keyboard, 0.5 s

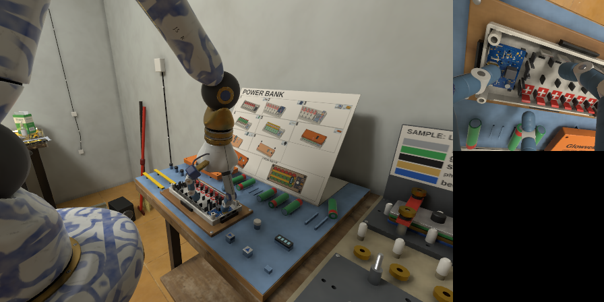R -28 280 464, -7 99 13, -51 -14 85, 72, tips 0 -42 145, 39 23 147, -39 23 147. Base. Camera 1184, 0 33 94, 100 1 0

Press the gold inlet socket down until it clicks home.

> r10 z4 thumb 0 0 -1
